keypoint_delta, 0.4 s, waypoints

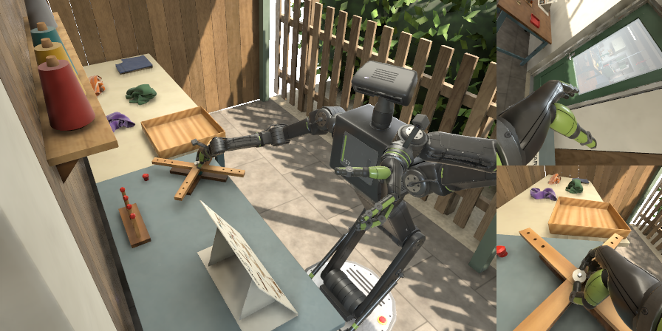R -280 1080 1439, -47 88 -7, -16 -1 99, 13, tips 17 26 106, 18 65 108, 6 44 68, -10 42 60, -22 40 54. L 198 502 556, -97 2 -26, -25 -32 91, 96, tips 15 12 123, 21 -106 124, 4 -106 125, -13 -107 122, -28 -104 102. Base. Camera 1151, -2 60 80, 100 2 0

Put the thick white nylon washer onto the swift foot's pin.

R499508501500501510504501484t499502499i501495498m500500498r499500498l501500499 L500500500500500499500500499 B500500500
